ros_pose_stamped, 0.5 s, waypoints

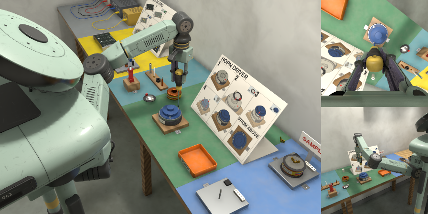R 756 170 237, 0 0 -100, -26 96 0, 31. Base. Camera -5 -594 924, 51 60 -62, 76 -65 0
pose: {position: {x: 0.7558, y: 0.1699, z: 0.2375}, orientation: {x: 0.133, y: -0.991, z: -0.002, w: 0.001}}
gripper: {position: 0.0306}
base: {forward: 0.0000, left: 0.0000, turn_left: 0.000}

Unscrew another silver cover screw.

pose: {position: {x: 0.7558, y: 0.1699, z: 0.2315}, orientation: {x: 0.240, y: -0.971, z: -0.002, w: -0.001}}
gripper: {position: 0.0000}
base: {forward: -0.0001, left: 0.0001, turn_left: 0.000}
